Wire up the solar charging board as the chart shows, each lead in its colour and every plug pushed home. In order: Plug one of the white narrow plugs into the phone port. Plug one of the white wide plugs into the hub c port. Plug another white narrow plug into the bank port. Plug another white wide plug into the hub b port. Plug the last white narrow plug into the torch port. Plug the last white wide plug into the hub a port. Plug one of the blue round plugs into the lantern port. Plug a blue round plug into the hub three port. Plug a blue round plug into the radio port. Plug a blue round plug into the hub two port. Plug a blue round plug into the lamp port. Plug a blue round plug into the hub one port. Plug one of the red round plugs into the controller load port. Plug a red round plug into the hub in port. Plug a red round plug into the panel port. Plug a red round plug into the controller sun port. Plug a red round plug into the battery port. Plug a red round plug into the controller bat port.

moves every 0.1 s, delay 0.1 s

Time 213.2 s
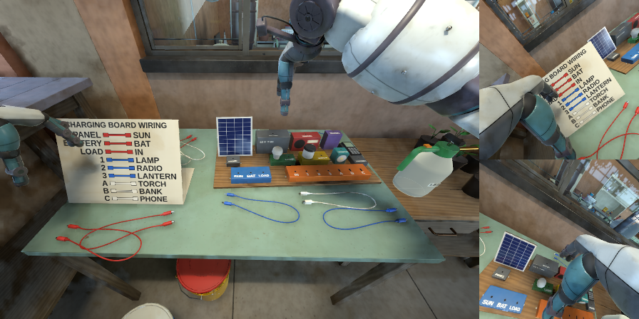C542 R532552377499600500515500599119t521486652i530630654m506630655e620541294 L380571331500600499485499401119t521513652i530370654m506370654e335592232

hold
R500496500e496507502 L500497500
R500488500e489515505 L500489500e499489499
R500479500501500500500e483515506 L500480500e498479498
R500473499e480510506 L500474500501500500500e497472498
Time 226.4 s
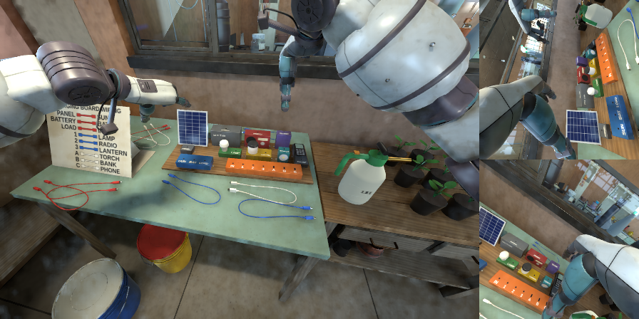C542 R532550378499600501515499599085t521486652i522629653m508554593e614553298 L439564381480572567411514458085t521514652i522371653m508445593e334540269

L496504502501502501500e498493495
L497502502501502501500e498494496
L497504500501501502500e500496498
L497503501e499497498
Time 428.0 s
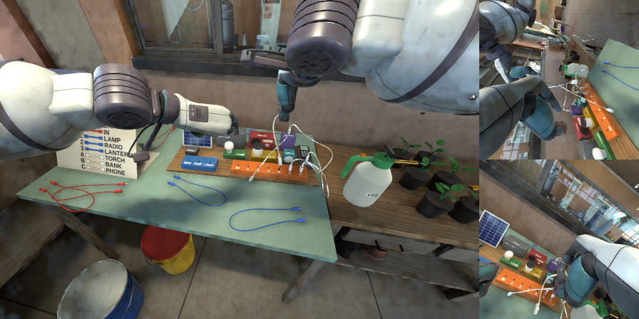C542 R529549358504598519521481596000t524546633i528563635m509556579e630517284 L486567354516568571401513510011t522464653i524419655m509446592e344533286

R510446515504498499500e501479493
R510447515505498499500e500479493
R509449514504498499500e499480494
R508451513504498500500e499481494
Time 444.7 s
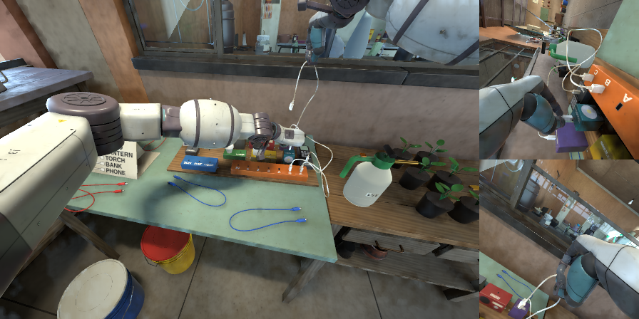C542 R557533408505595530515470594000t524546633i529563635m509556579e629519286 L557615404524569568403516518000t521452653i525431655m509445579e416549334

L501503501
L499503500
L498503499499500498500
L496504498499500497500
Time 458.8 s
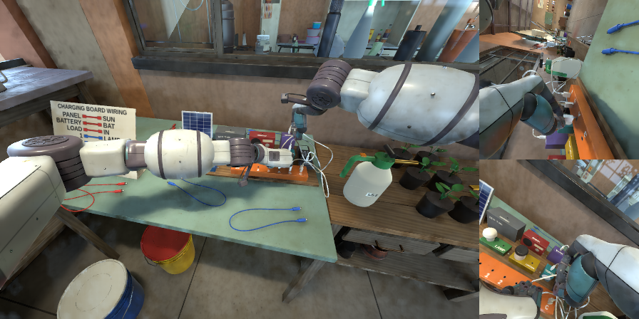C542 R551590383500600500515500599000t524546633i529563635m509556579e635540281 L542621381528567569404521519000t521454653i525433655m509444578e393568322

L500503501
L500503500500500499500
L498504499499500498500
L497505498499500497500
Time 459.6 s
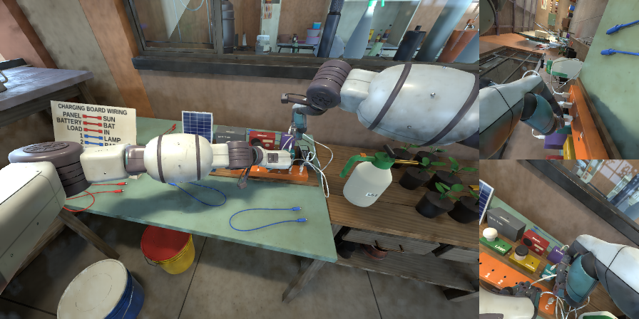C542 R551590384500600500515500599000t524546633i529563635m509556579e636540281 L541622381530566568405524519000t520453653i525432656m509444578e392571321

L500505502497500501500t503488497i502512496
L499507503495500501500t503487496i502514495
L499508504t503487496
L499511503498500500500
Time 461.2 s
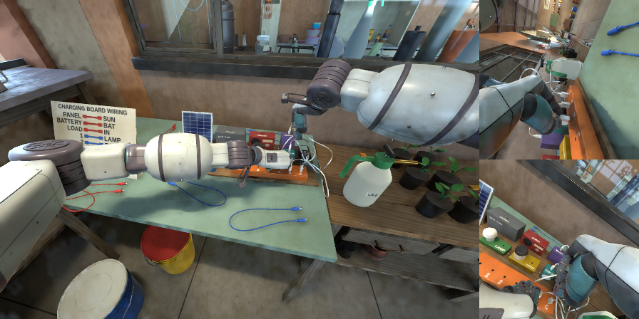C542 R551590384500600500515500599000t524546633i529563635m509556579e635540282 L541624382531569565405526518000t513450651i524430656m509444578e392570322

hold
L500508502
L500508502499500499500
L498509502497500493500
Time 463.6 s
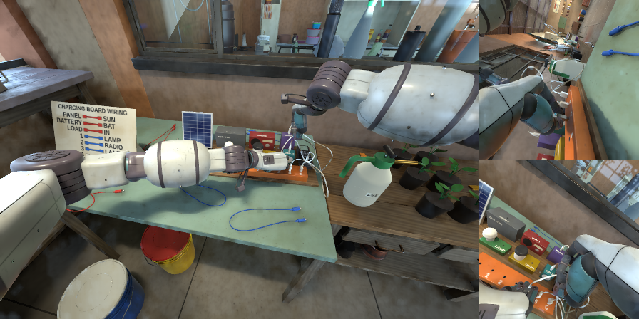C542 R551590384500600500515500599000t524546633i529563635m509556579e635540281 L541626382537568564408534517000t516452652i524430656m509444578e390576319

L498503503492500494500t506485496i503518494
L498505504i503518493
L501506503497500500500
L503507502500500507500
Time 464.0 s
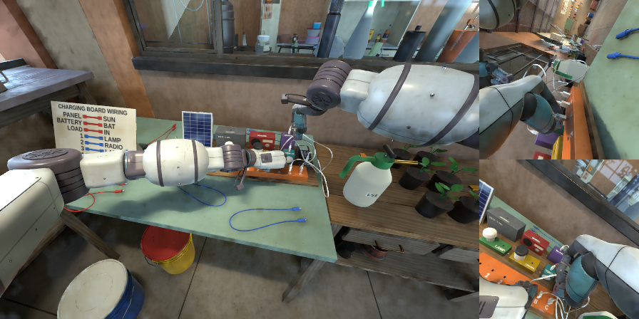C542 R551590384500600500515500599000t524546633i529563635m509556579e636540281 L541627382541570559410540515000t515451652i524430656m509444578e390575319

L505507501502500513500
L504507499502500512500
L502504499501500507500
L498503499499500499500
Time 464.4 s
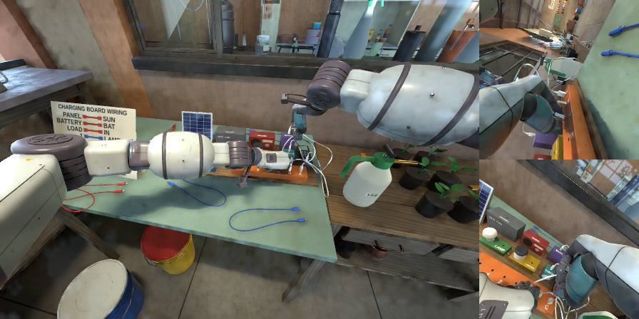C542 R551590384500600500516500599000t524546633i529563635m509556579e635540281 L542627382531573561405528516000t514451652i524431656m509444578e393567323

L497503501497500493500
L497503502498500493500
L498503502499500497500
hold
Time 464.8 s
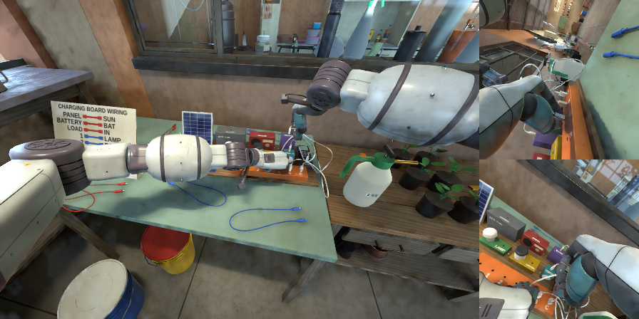C542 R551590384500600500515500599000t524546633i529563635m509556579e636540281 L541627382536572559407534515000t514452652i524431656m509444578e392570322

hold
hold
L498504500498500494500
L497506500497500490500
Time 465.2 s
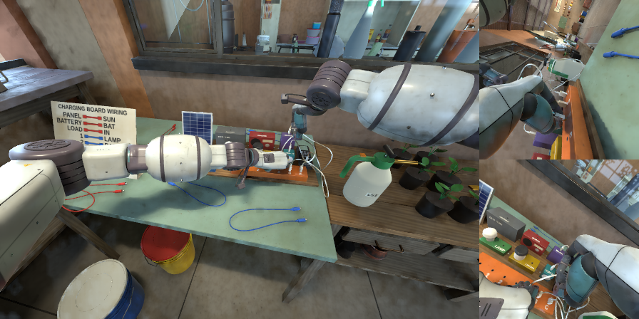C542 R551590384500600500515500599000t524546633i529563635m509556579e635540281 L541627382536572559407535515000t514452652i524431656m509444578e392570322

L497507501498500492500
L500507503500500498500
L502507502501500506500
L503507501502500512500
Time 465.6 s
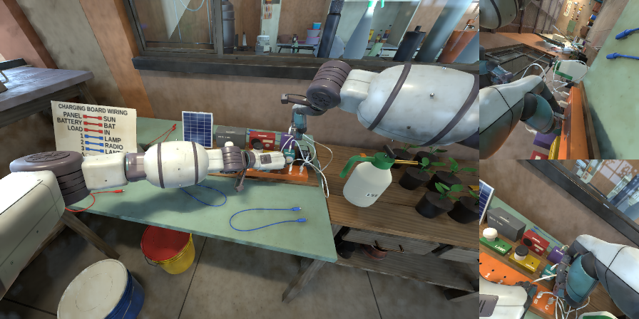C542 R551590384500600500515500599000t524546633i529563635m509556579e636540282 L541628383542570558411542515000t514451652i524430656m509444578e390576319

L503505500502500511500
L501503498501500507500
L498503499499500499500
L498503501498500493500
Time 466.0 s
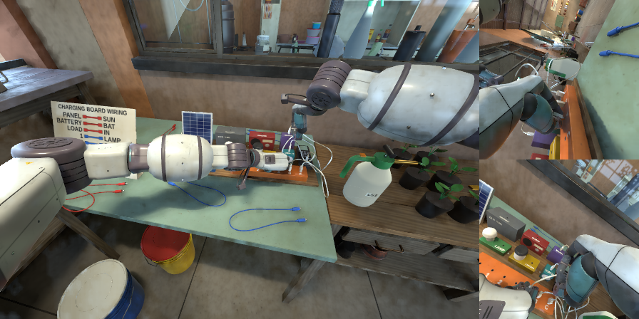C542 R551590384500600500515500599000t524546633i529563635m509556579e635540281 L541629382535572560406532516000t513451652i524431655m509444578e392570322

L497503501498500493500
L498503501
hold
hold
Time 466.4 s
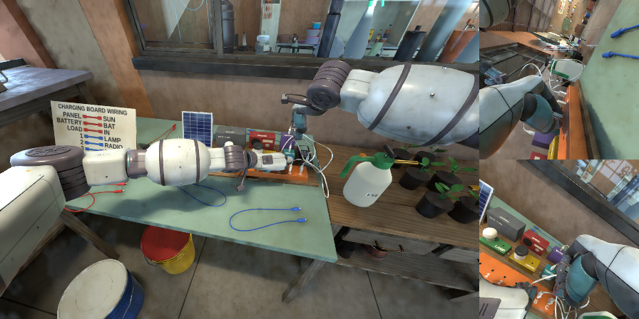C542 R551590384500600500515500599000t524546633i529563635m509556579e635540281 L541629382539571559409538515000t514451652i524431656m509444578e391573320

hold
hold
hold
hold
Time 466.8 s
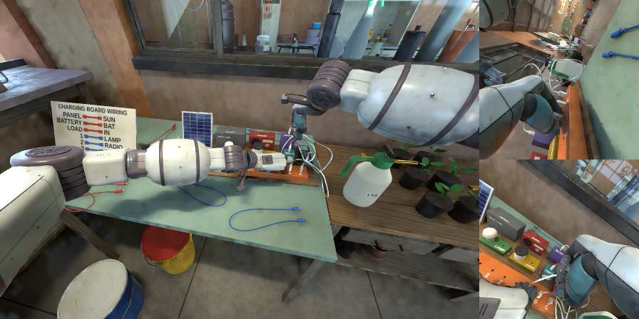C542 R551590384500600500515500599000t524546633i529563635m509556579e635540281 L541629382539571559409538515000t514451652i524431656m509444578e391573320

L500501501
L500499500500500500500
L500496500
L500493500
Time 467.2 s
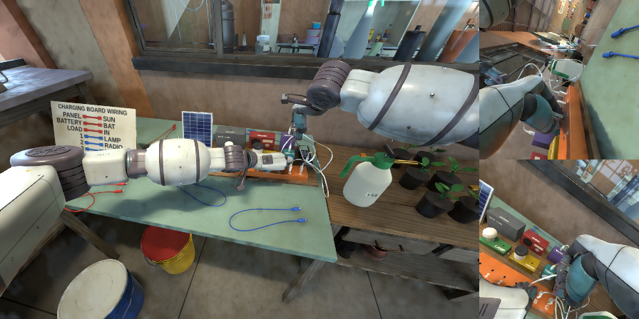C542 R551590384500600500515500599000t524546633i529563635m509556579e635540281 L541629382539571559409538515000t514451652i524431655m509444578e391573320

L500489500t508490497i502513496
L500489500t508494498i502509497
L500490500
L500491500t507492498
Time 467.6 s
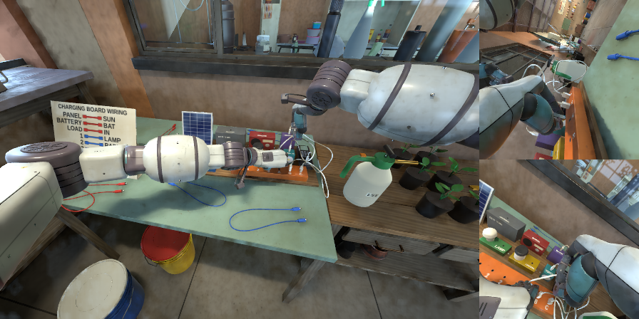C542 R551590384500600500515500599000t524546633i529563635m509556579e635540281 L541625382539571559409538515000t515454653i525432655m509444578e390571321

L500494500
hold
L500500500
R500500500
Lt503493499i500506499
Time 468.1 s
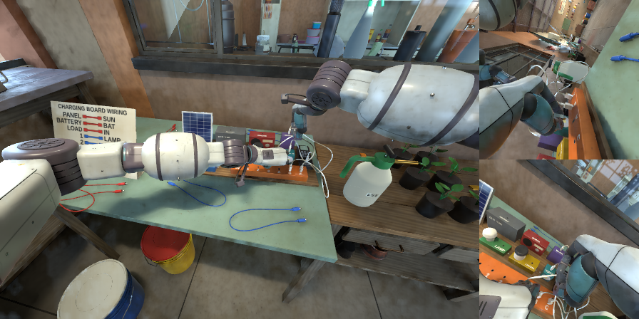C542 R551590384500600500515500599000t524546633i529563635m509556579e635540281 L541623382539571559409538515000t516455653i525432655m509444578e390569321

Lt501498500i500502500
Lt500501500i500500499
Li500500499
Lt501501499i500499499
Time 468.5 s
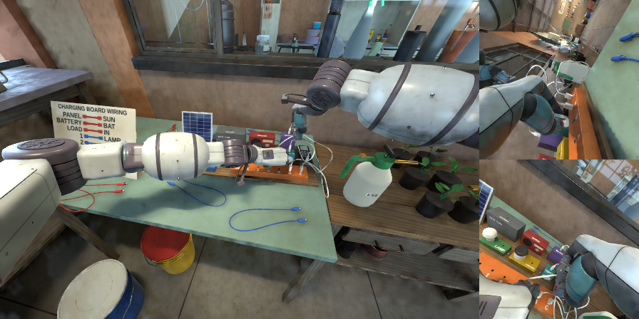C542 R551590384500600500515500599000t524546633i529563635m509556579e635540281 L541623382539571559409538515000t516456653i525431656m509444578e390569321

Li500499500
Lt500503500i500497500
Lt502507500i499492500m500501504
Lt503509501i498489500m500502509
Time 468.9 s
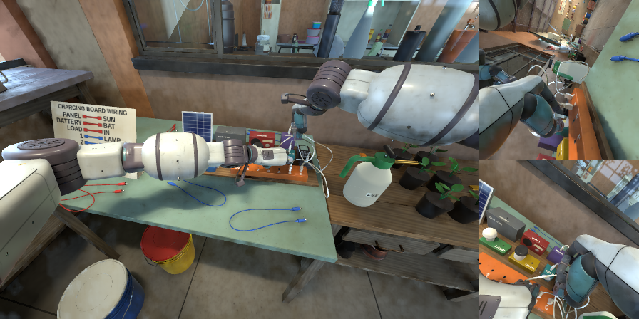C542 R551590384500600500515500599000t524546633i529563635m509556579e635540281 L541623382539571559409538515000t516457653i525429655m509444578e390569321

Lt504506500i498492500m499501510
Lt503502500m500502506
Lm500501504
Lm500500503
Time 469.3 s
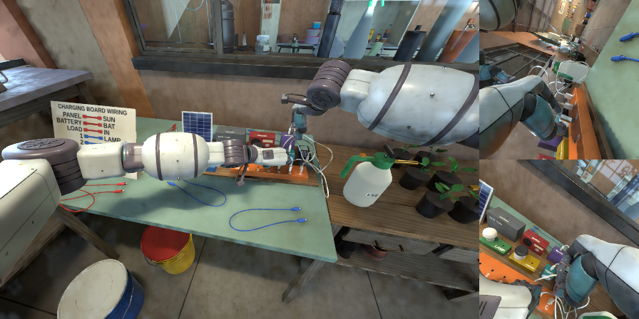C542 R551590384500600500515500599000t524546633i529563635m509556579e635540281 L541623382539571559409538515012t520465653i523419655m509446588e390569321

hold
Lm500499502
Lm500499502
hold
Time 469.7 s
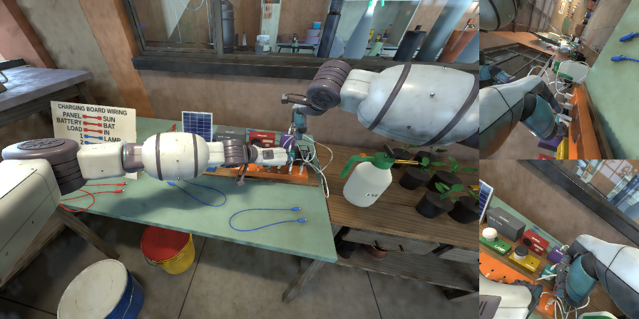C542 R551590384500600500515500599000t524546633i529563635m509556579e635540281 L541623382539571559409538515012t521465653i523419655m509446591e390569321

hold
L500499499
L496493494
R500498500 L492485488
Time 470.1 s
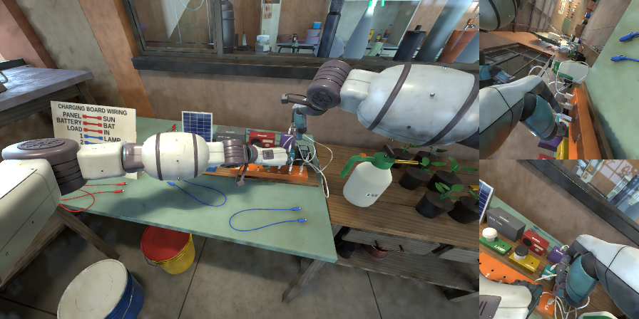C542 R551590384500600500515500599000t524546633i529563635m509556579e635540281 L541623382539571559409538515012t521465653i523419655m509445592e389569321

R499488498 L490477484501500501500
R499476497e500487500 L490471482503499504500
R499466496e501482499 L494465484504498507500
R499462496e499481500 L497463487505497509500e499469506
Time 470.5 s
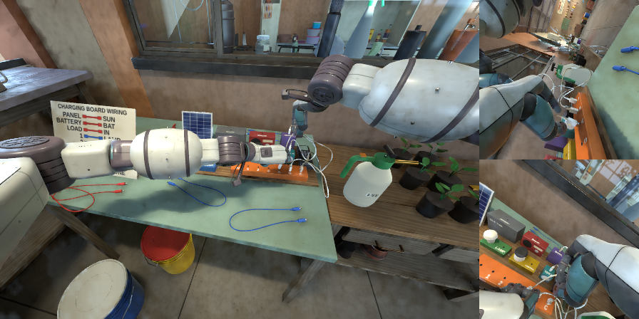C542 R551584383500600500516500599000t524546633i529563635m509556579e636536281 L537612375536570561407534515012t521465653i523419655m509445592e384563319

R499463497500500499500e498483501 L500463492505497510500
R500466498e498485501 L501466495505497510500
R499473497e499488500 L502472497504497508500
R499477498e499490500 L503474499503497507500
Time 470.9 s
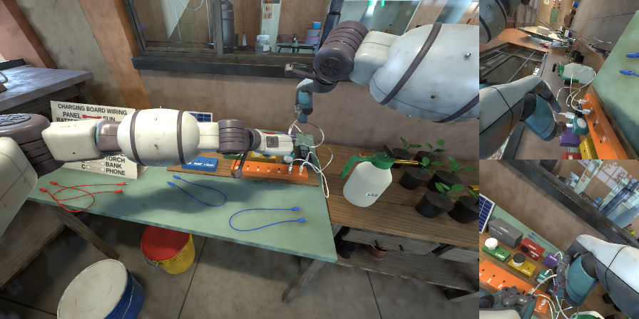C542 R550571382500600500515500599000t524546633i529563635m509556579e635531281 L536599373526570567404522514012t521465653i523419655m509445592e385553322

R499481499e499491500 L503478501502498506500
R499487499e499492500 L503483502502498505500
R500493499e499495500 L502491502
R500497500
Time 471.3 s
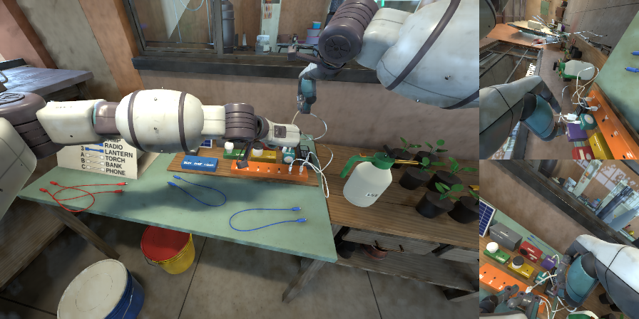C542 R550563381500600500515500599000t524546633i529563635m509556579e635528281 L537591373518569571402514511012t521465653i523419655m509445592e389544324

hold
hold
hold
hold
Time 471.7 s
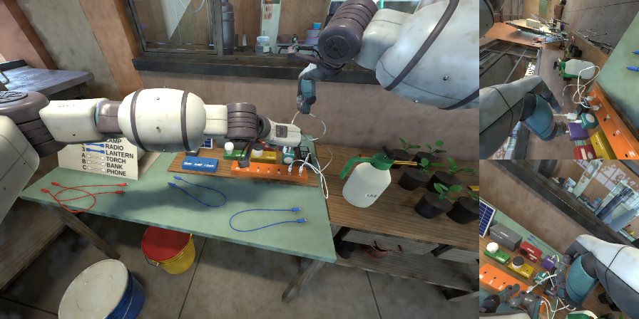C542 R550564381500600500515500599000t524546633i529563635m509556579e635528281 L537591374517568571401513511012t521465653i523419655m509445592e389544325

hold
L505503502500500503500
L511506505500500505500
L516508507501500506500
L516510508501500506500
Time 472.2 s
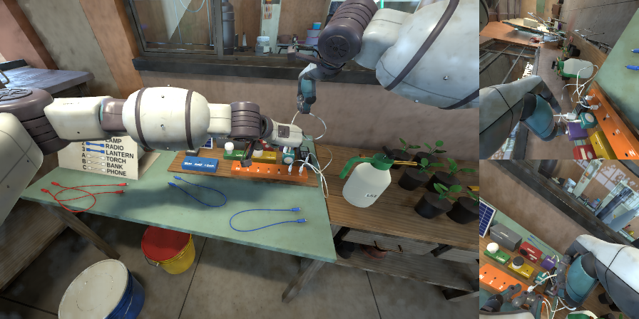C542 R550564381501600500515500599000t524546633i529563635m509556579e635528282 L539592375515569571401510511012t521465653i523419655m509445592e393543326

L511511509500500507500
L504510510500500506500
L498507509500500505500
L494505507500499504500
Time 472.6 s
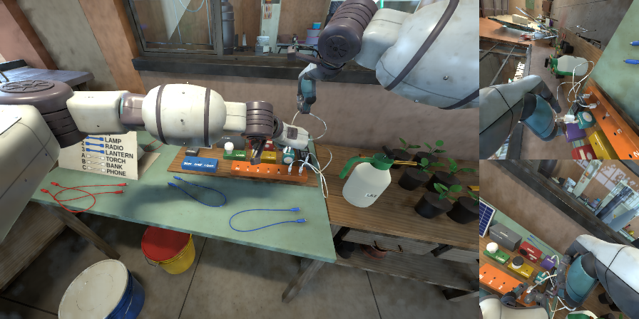C542 R550564381500600500515500599000t524546633i529563635m509556579e634528282 L543596378509569571401501511012t521465653i523419655m509445592e401540330

L493501504500499503500
L494500501500500503500
hold
hold
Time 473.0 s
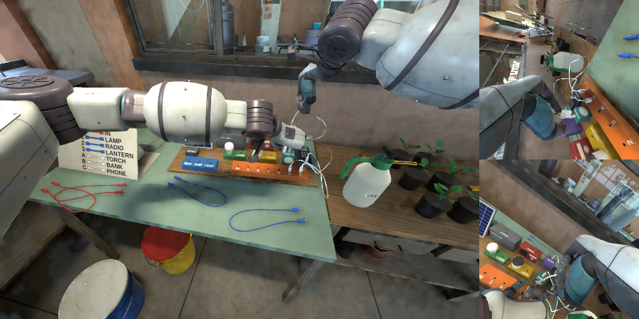C542 R550564381500600500515500599000t524546633i529563635m509556579e635528282 L540598380504570572401495511012t521465653i523419655m509445592e401538330

hold
hold
hold
hold
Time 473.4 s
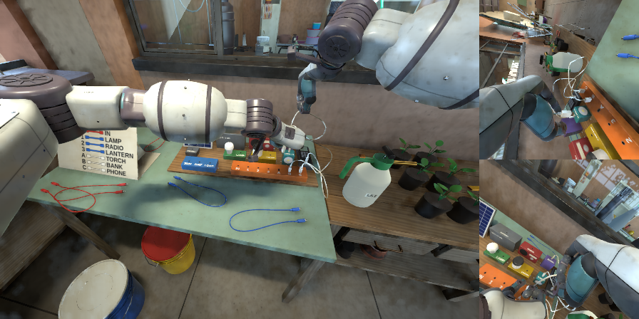C542 R550564381500600500515500599000t524546633i529563635m509556579e635528281 L540598380504570572401495511012t521465653i523419655m509445592e401538330

Lt501497500i501504500
L501500500t501496500i501506500
hold
L502500500t500496500i500506500
Li500505500
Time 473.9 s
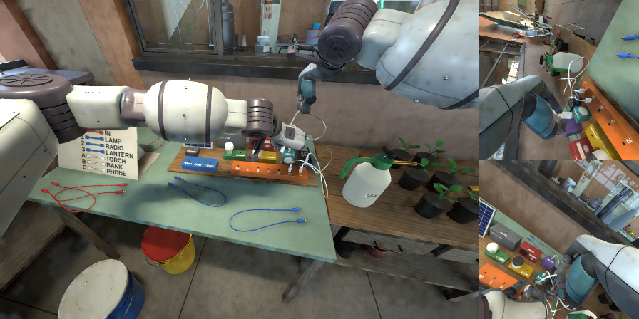C542 R550564381500600500515500599000t524546633i529563635m509556579e635528282 L541598380504570572401495511006t521461653i524425655m509445592e401538330

L502501500t500497500i501506500
Lt500497500i501506500
Lt500496500i501506500
Lt500496500
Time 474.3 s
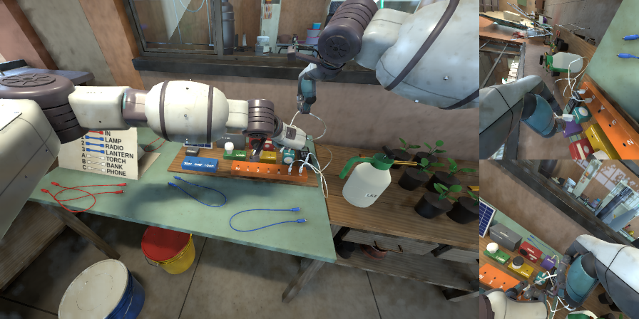C542 R550564381500600500515500599000t524546633i529563635m509556579e635528282 L541598380504570572401495511000t522458653i525431655m509445592e402538330

Lt500499500i500503499
Lt501497499i501506498m500500499
Lt501494498i501508497m500501496
Li501507498
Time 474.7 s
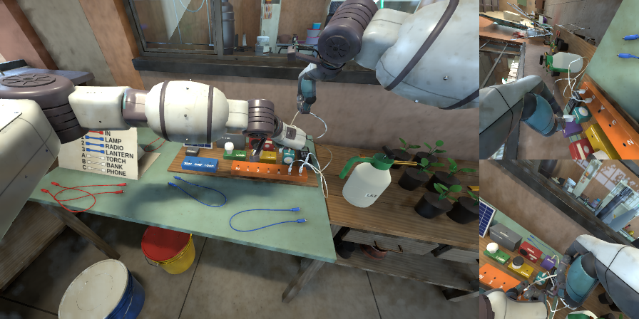C542 R550564381500600500515500599000t524546633i529563635m509556579e635528282 L541598380504570572401495511000t521457653i525434655m509445592e402538330

Lt500493498i501508498m500500496
R500510501 L500507501500501498500t501493498m500500496
R500524503 L499516503499502495500t501492498i502509497m500500496
R500538504 L498526505499503493500t501491498i502510497m500500496e488524495
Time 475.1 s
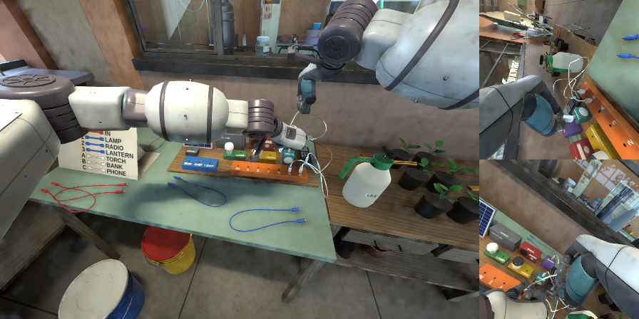C542 R550565381500600500515500599000t524546633i529563635m509556579e635529282 L541598380505570572401496511000t521456653i525435655m509446587e402539330

R500543505 L498530506499504491500t501490498i502510497m500500496e488528494
R500540504 L499531504499505491500t501489497i501511496m500500496
R500533502e500513500 L499529502499505491500t501488497i501511496m500500496
R500524501e501508499 L499523502499504493500t501490498i501509497m500499497
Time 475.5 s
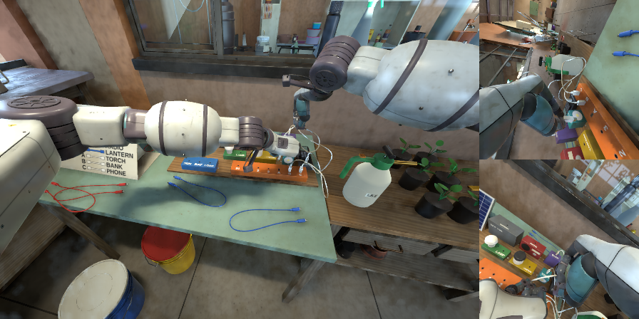C542 R550581383501600499516500599000t524546633i529563635m509556579e635536282 L541610381516570569402507516000t521457654i525436655m509446582e397549328

R500520500 L498520501499503494500
R500517500 L499517500500502495500m500499499
R500511501 L499511501500502496500
R500507500 L500507500t502490497
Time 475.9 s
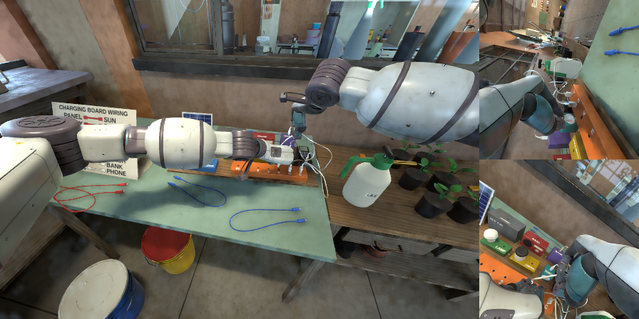C542 R550590383500600500515500599000t524546633i529563635m509556579e635540282 L541618382526569568403516520000t520456654i525435655m509445579e394559325

L500502500
hold
Lt501492498i501508497
R500500500 Lt501494498i501507498m500500502
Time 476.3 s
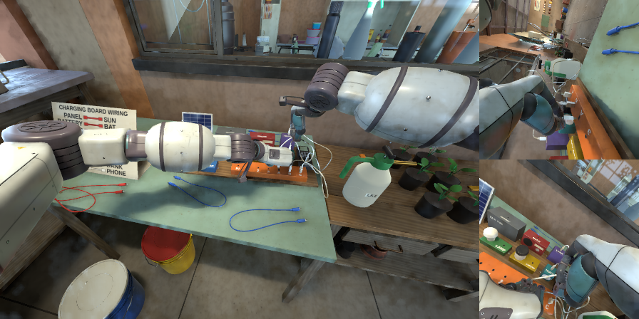C542 R550591383500600500516500599000t524546633i529563635m509556579e635541282 L541620382528569567404518521000t520456654i525435655m509444579e394560325

Lm500500503
Lm500501504
hold
L500500500
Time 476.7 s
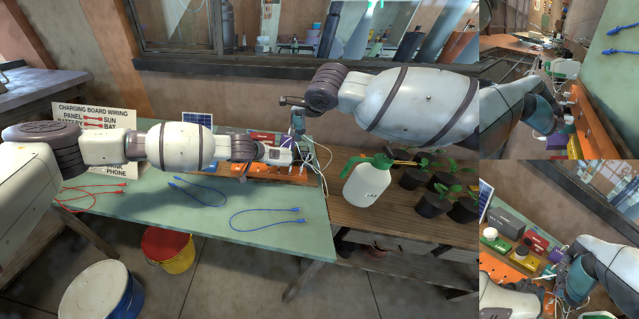C542 R550591383500600500516500599000t524546633i529563635m509556579e635541282 L541620382528569567404518521000t520457654i525435655m509445582e394560325

L501501500500497500500
L502501499500494500500
L503501498500491500500
L503499499501489500500
